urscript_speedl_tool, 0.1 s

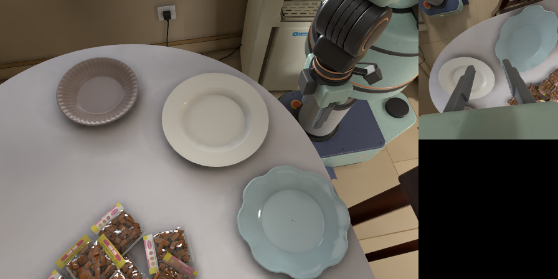R 216 590 337, 3 100 -8, 21 -9 -97, 49. Camera 785, 2 90 43, 100 -2 0

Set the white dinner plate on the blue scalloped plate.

speedl(in_tool([-0.100, -0.139, 0.009, -0.61, 0.08, -0.10]), a=5)
rq_move(135)
